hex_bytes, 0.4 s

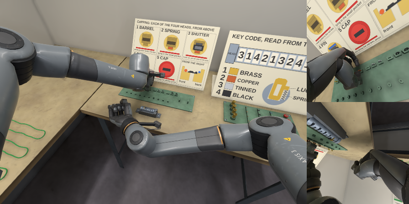R -142 405 415, -29 -45 84, -59 78 22, 0, tips 38 63 102, 25 42 64, 6 40 65, -13 37 59. L -22 483 571, 0 100 0, -14 0 -99, 5, tips 17 -31 108, 25 -62 109, 6 -44 75, -13 -40 66. Base. Head 6 46. Camera 1322, 0 72 69, 100 0 0

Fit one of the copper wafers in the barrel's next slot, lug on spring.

800800800800800800FFF8008008008008008008008008008008008007FD806812800800800FFF7FF7A78007F2841800800800800800800800800800800800800
